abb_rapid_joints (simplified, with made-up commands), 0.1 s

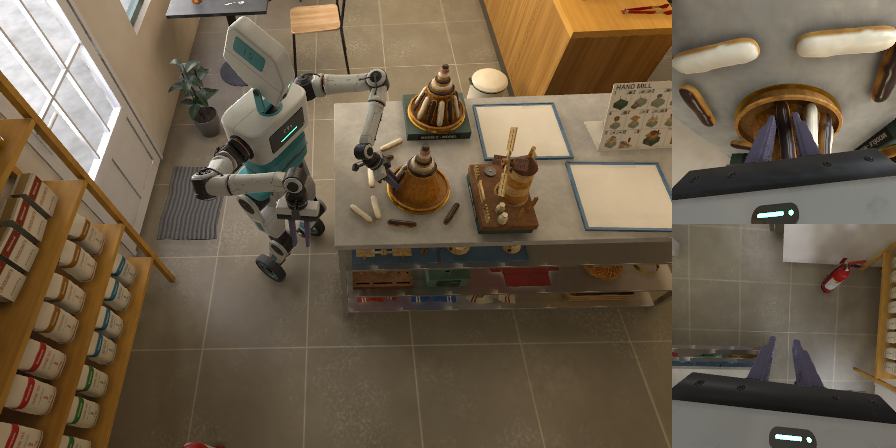R joints 140 43 -122 81 -72 101 88, 503 -364 314, 13 -22 -97, -87 -50 0, 32. L joints 105 28 -117 104 -114 82 -57, 549 198 58, 45 34 -83, -66 75 -6, 31. Torso joints 375. Base. Camera 1065 -845 1565, -34 41 -85, 81 59 -4
T_ROB_R: MoveAbsJ [140.2,43.3,-122.1,80.8,-72.1,101.0,87.7], v10, fine, tool0;
T_ROB_R: g_MoveTo 31.8;
T_ROB_L: MoveAbsJ [104.5,27.9,-116.6,104.1,-114.2,81.7,-56.9], v10, fine, tool0;
T_ROB_L: g_MoveTo 31.2;
Set_torso [375.0];
Set_base [0.0,0.0,0.0];

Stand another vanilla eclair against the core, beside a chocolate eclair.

T_ROB_R: MoveAbsJ [140.3,43.3,-122.1,80.8,-72.1,101.0,87.7], v10, fine, tool0;
T_ROB_L: MoveAbsJ [105.4,27.7,-116.0,105.0,-113.3,82.8,-56.7], v40, fine, tool0;
T_ROB_L: g_MoveTo 39.2;
